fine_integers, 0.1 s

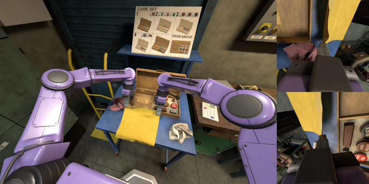R 494 -10 901, -40 -1 -92, 92 1 -40, 2. L 498 211 900, -40 -1 -91, -91 -1 40, 2. Base. Camera 129 23 1413, 69 20 -69, 27 -96 0
49379,-1029,90142,-19781,-20102,4235,179,49784,21100,90031,20067,-19751,-4164,176,0,0,0

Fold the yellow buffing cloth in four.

51191,-1029,91369,-19889,-20208,4066,44,51646,21122,91376,20227,-19893,-4017,11,6,0,1
